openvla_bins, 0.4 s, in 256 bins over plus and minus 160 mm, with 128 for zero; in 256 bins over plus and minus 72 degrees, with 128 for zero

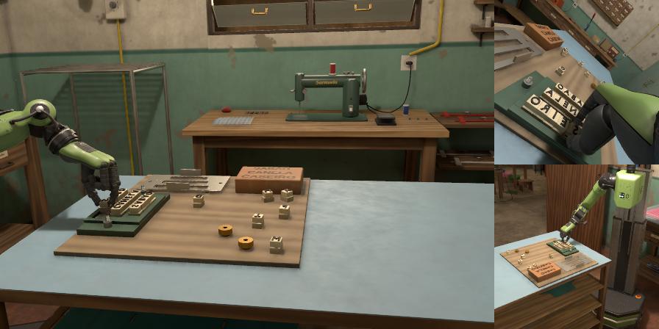R -314 77 1051, 15 98 15, 97 -11 -20, 8, tips 15 30 124, 15 62 125, 7 43 70, -10 41 63. Base. Camera 407, -3 -96 -27

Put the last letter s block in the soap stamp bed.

131 131 131 120 125 139 11 128 128 128 128 128 128 128 128 128 128 128 128 128 128 128
